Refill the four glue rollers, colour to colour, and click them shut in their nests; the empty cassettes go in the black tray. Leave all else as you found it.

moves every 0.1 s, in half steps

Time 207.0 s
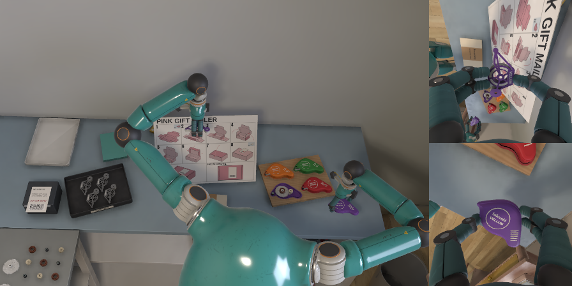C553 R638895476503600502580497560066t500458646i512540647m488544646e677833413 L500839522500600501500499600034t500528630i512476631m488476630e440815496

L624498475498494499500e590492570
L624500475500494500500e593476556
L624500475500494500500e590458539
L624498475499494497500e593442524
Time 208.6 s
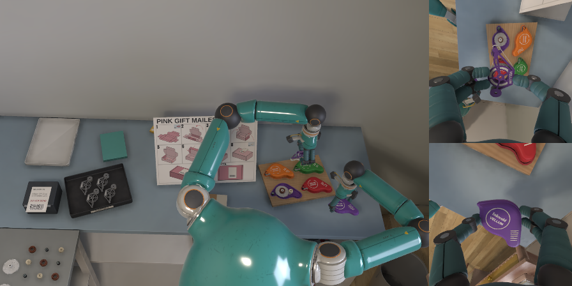C553 R638895476503600502580497560066t500458646i512540647m488544646e677833413 L597858503500600500485500599034t500528630i512476631m488476630e524808510

L502626501
L500626500
R500500500 L500624500
L499614502
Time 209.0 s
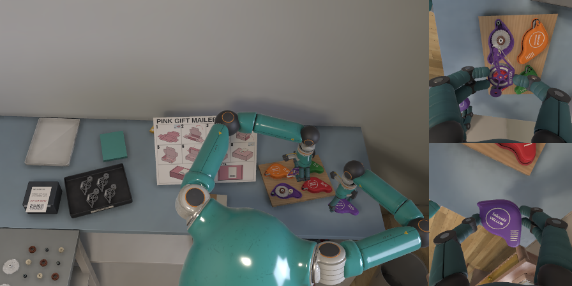C553 R638895476503600502580497560066t500458646i512540647m488544646e677833413 L598885503500600500485500599034t500528630i512476631m488476630e524822513

L499600502
L500572500
L500544500
L500518500500500500500
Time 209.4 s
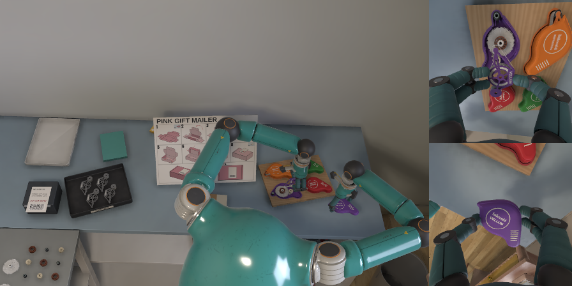C553 R638895476503600502580497560066t500458646i512540647m488544646e677833413 L597901503500600500485500599034t500528630i512476631m488476630e525831514

L500504500
hold
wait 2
Ri500490498m500491500 L488502496
L476504495
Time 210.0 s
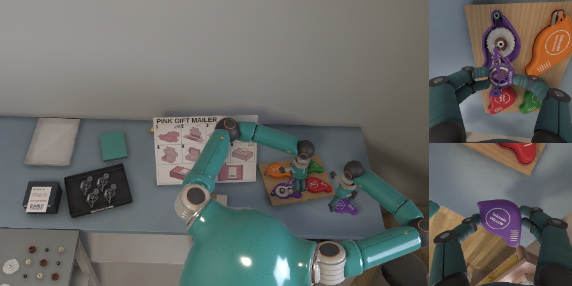C553 R638895476503600502580497560066t500458646i512540647m488544646e677833413 L597903503500600500485500599034t500528630i512476631m488476630e524831514

L459508493
L448512492
L457520492
L474526494499498502500e482504504
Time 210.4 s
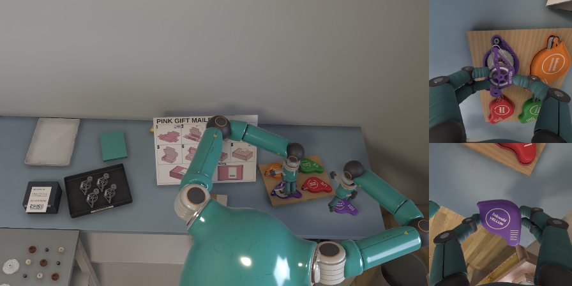C553 R638895476503600502580497560066t500458646i512539646m488544647e677833413 L587906501500600500485500599034t500528630i512476631m488476630e516832517

L490526497
L498518499
hold
L499502502
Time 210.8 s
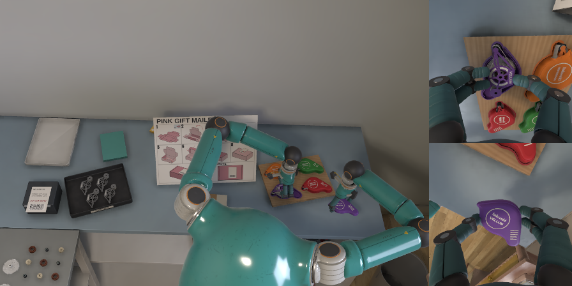C553 R638895476503600502580497560066t500458646i512539646m488544647e677832413 L586910501500600500484500599034t500528630i512476631m488476630e516833517

hold
L500500500
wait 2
L500502500
L502504501
L502508501
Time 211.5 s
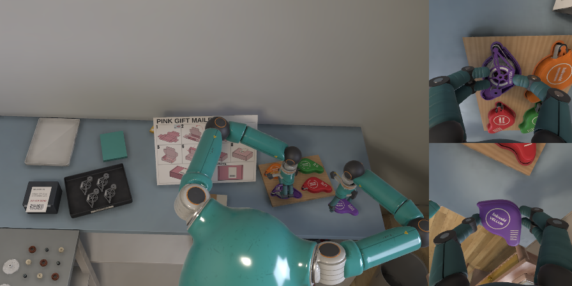C553 R638895476503600502580497560066t500458646i512539646m488544647e677832413 L586910501500600500484500599034t500528630i512476631m488476630e516834517

L500510500
L500510500
L501510498
hold
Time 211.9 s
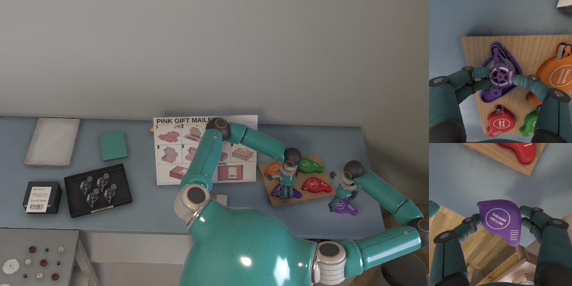C553 R638895476503600502580497560066t500458646i512539646m488544647e677832413 L586912501499600500484500599034t500528630i512476631m488476630e516835517

L500502500
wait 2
Lt500496498i500503499m500503499
Lt500499500i500501500m500501500
Lt500502500i500498500m500498500
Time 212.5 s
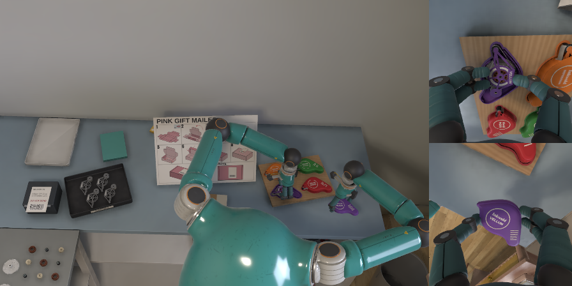C553 R638895476503600502580497560066t500458646i512539646m488544647e677832413 L586913501500600500484500599035t500528630i512476631m488476631e516835517

Lt500503500i500497500m500497500
Lt500505500i500495500m500495500
Li500494500m500494500
hold
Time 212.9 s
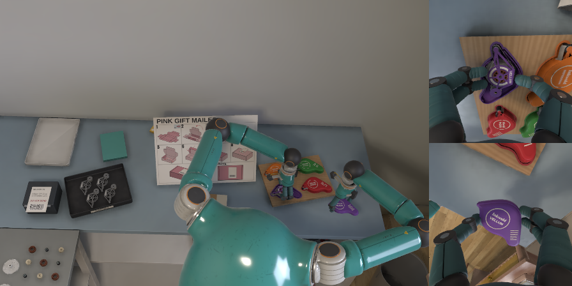C553 R638895476503600502580497560066t500458646i512539646m488544647e677832413 L586913501500600500484500599044t500532630i512471631m488471631e516835517

hold
R495500502
R486502506500498500500 Lt500499500
R469502513500494500500 L500494500
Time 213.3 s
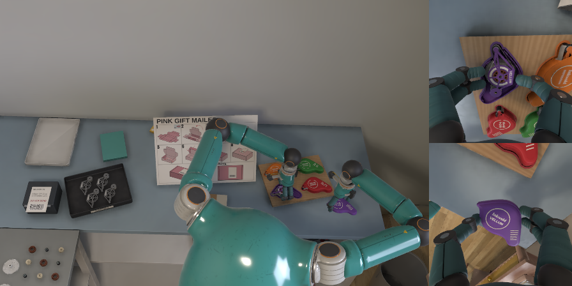C553 R635895477503600502579497561066t500458646i512539646m488544647e677833414 L586913501499600500484500599046t500532630i512469631m488469631e516835517

R448504523500490500500 L500480500
R430506532500488500500 L495460502
R414508537499486502500 L486440502
R404508539499484502500 L460436500
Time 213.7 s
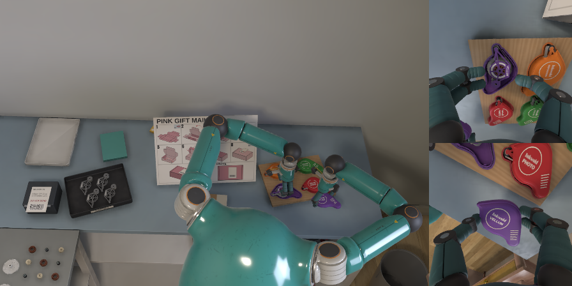C553 R619897484502600501572498569066t500458646i512539646m488544647e671836427 L584902501500600500485500599046t500532630i512469631m488469631e514830518

R402508543500484500500 L428450502
R409508539500486500500e444508575 L399464505
R420506534499486502500 L385470505
R441504524499490502500 L384472504e380470493
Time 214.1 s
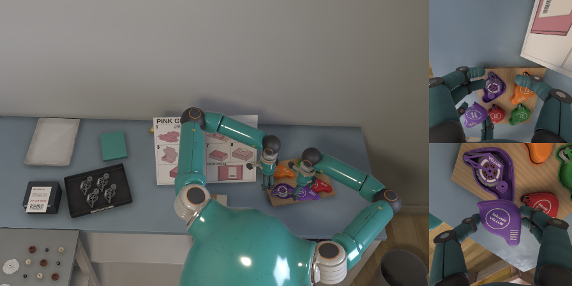C553 R602898492501600501565498576066t500458646i512539646m488544647e659839444 L565895502500600500484500599046t500532630i512469631m488469631e493824520

R463502515502494501500 L384470504e379470482
R480502508502496501500 L389472502e384476473
L400476503e394480467
L422482503e418484468
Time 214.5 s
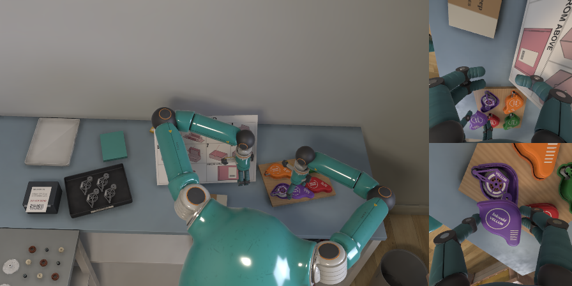C553 R596899494501600501563498578066t500458646i512539646m488544647e655840447 L538888503500600501484499599046t500532630i512469631m488469631e467818514

L450488502e447486476
L473494500
L491498500
L499498502500500500500
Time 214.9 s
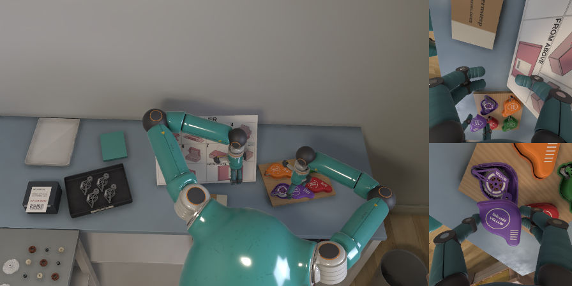C553 R596899494501600501563498578066t500458646i512539646m488544647e655840447 L533887503500600500484500599046t500532630i512469631m488469631e460816510

hold
hold
R489504508 Lt500505506i500491511m500491511
R478508518 Lt500513514i500482516m500482516
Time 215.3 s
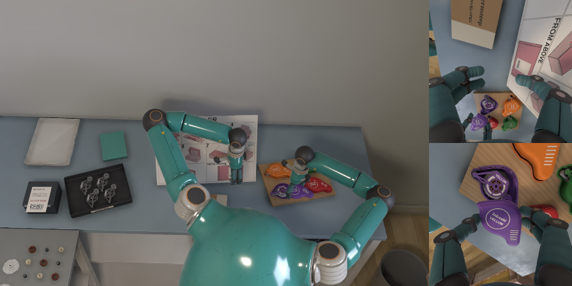C553 R595899495501600501563499578066t500458646i512539646m488544647e654840448 L533887503500600500484500599053t500534633i512464637m488464637e460816510

R461516532500502500500 Lt500521515i500483513m500483513
R452526538501504498500 Lt500517509
R463534529 Li500494502m500494502
R481536515
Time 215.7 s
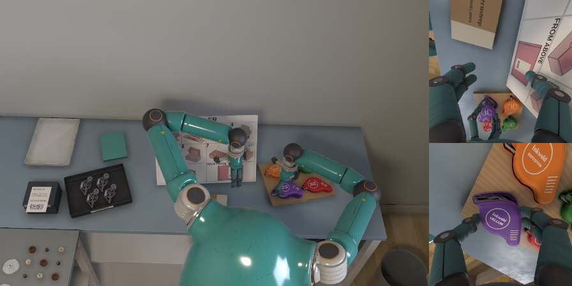C553 R587905502502600501564498577066t500458646i512539646m488544647e645843455 L533887503500600500484500599088t500554646i512449647m488448646e460816510

R496530504
R500522500 Li500499500
R500510500
hold
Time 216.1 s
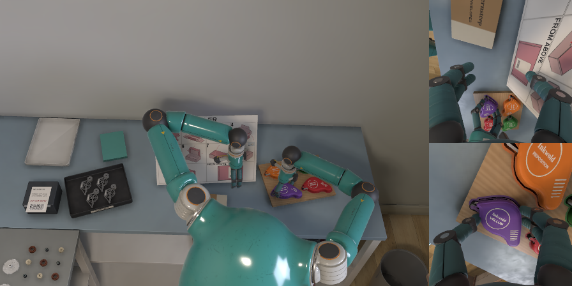C553 R586909502502600502564498577066t500458646i512539646m488544647e645846455 L533887503500600500484500599090t500554645i512447647m488447647e460816510

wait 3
Rt500509499i500493500m500494500
Rt500503500i500498500m500498500
Rt500499500i500501500m500501500
Rt500498500i500502500m500502500
Rt500497500i500503500m500503500
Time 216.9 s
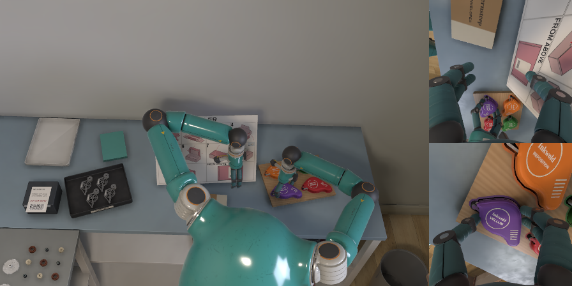C553 R586909502501600502564498577070t500457646i512541647m488545647e645846455 L533887503500600500484500599090t500554645i512447647m488447647e460816510

Rt500496500i500504500m500504500
Rt500496500i500505500
Rm500500499
R500498500m500499500
R500488500
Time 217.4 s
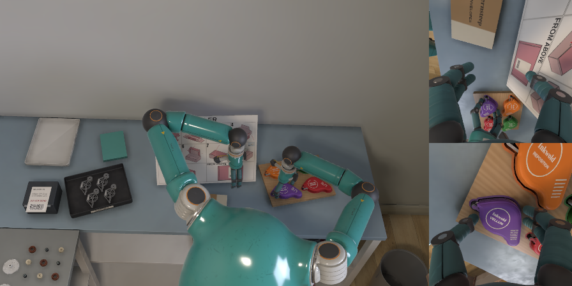C553 R586909502501600502564498577078t500452646i512546647m488548646e645846455 L533887503500600500484500599090t500554645i512447647m488447647e460816510

R502476501
R515474510503500499500
R532478521504500496500
R549486531508500493500
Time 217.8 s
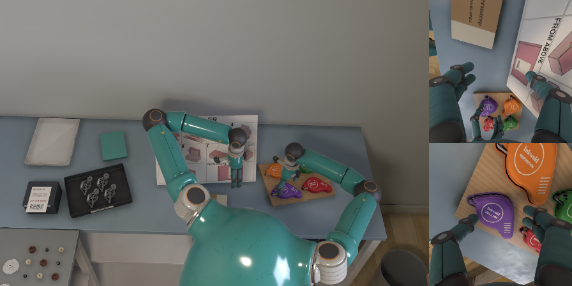C553 R590904504503600503564496577078t500452646i512546647m488547647e646842454 L533887503500600500484500599090t500554645i512447647m488447647e460816510

R556492535511500492500
R543502526508500493500
R524510514
R509516509501500498500
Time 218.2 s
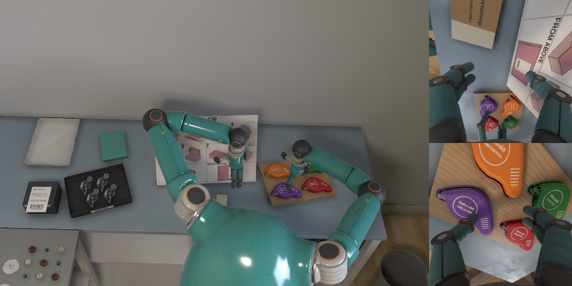C553 R599904510507599509564489576078t500452646i512547647m488547647e649841453 L533887503500600500484500599090t500554645i512447647m488447647e460816510

R504520504
R501524503
R503530504
R503532504
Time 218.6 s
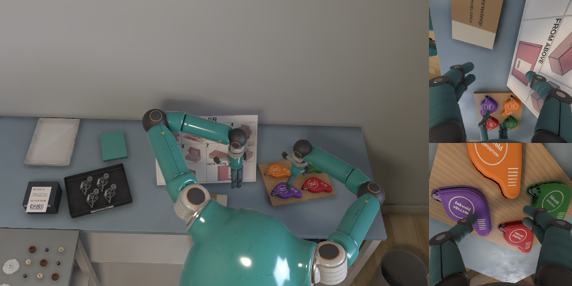C553 R600905511506600508563490577080t500450645i512547647m488547647e648842453 L533887503500600501484499599090t500554645i512447647m488447647e460816510

R504536502t500503501
R502538501
R502540501t500504502
hold
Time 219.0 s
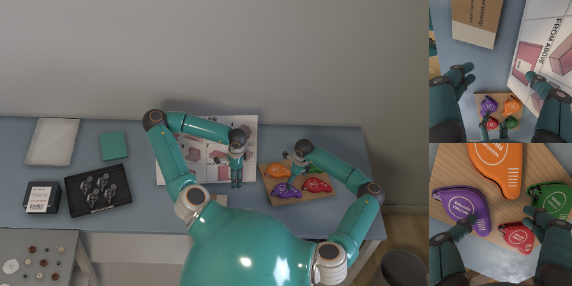C553 R600906511504600506563493577080t500450644i512547647m488547647e648843453 L533887503500600500484499599090t500554645i512447647m488447647e460816510

Rt500505503
R504538502
Rt500505503
R502536501
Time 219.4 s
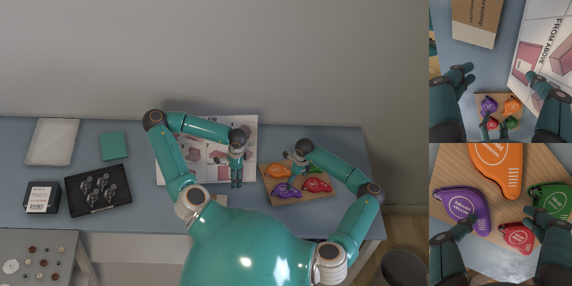C553 R600906511503600505563494577080t500450645i512547647m488547647e648843453 L533887503500600500484500599090t500554645i512447647m488447647e460816510

R501524498t500506503
R499510497
R499494497t500505502
R497480496
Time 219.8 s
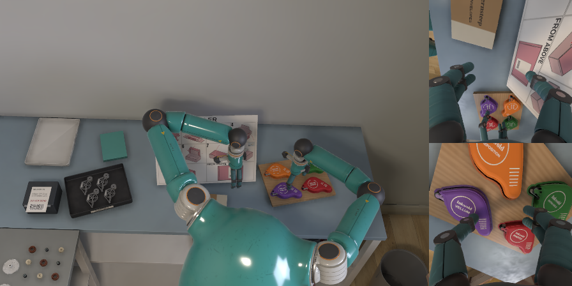C553 R599905511505600506563492577077t500453647i512547647m488547647e648842453 L533887503500600500484500599090t500554645i512447647m488447647e460816510

R498472499t500502500
R498472499t500498498
R504476497t500496498
R511478496
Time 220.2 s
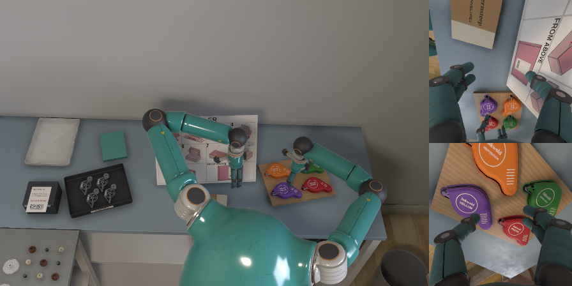C553 R600899510508599509564488576076t500454646i512547647m488547647e649838453 L533887503500600501484499599090t500554645i512447647m488447647e460816510

R523468494
R537456489
R547446488
R547446488
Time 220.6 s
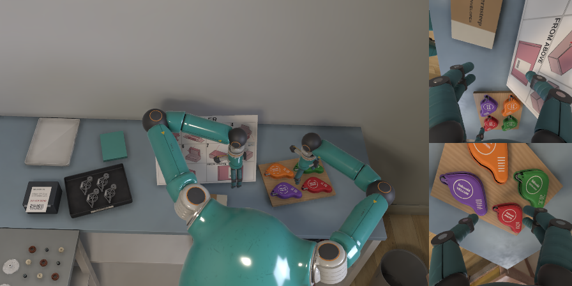C553 R607889508508599509564488576078t500452646i512547647m488547647e654833448 L533887503500600500484500599090t500554645i512447647m488447647e460816510

R534460490
R521476495
R510490498
hold
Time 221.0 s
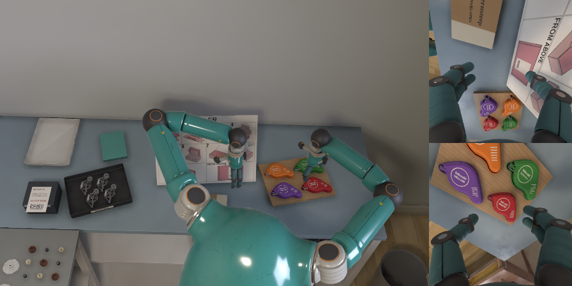C553 R612883507508599509564488576078t500452646i512547647m488547647e657830445 L533887503500600500484500599090t500554645i512447647m488447647e460816510

hold
hold
hold
hold
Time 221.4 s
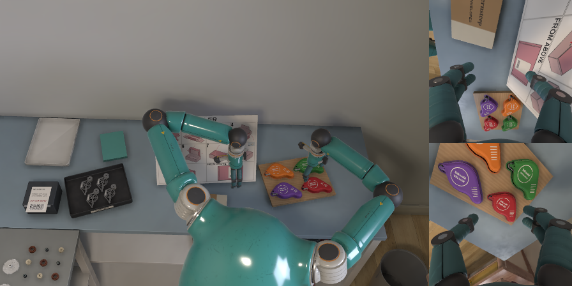C553 R612883507508599509564488576078t500452646i512547647m488547647e657830445 L533887503500600500484500599090t500554645i512447647m488447647e460816510

hold
hold
hold
hold
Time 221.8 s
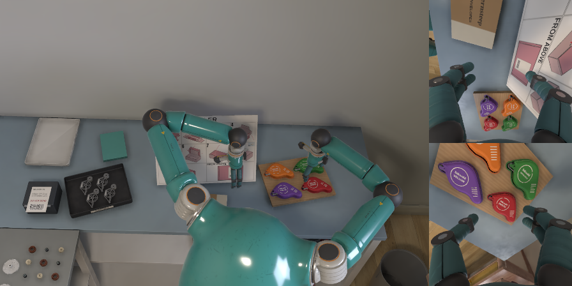C553 R612883507508599509564488576078t500452646i512547647m488547647e657830445 L533887503500600500484500599090t500554645i512447647m488447647e460816510

done
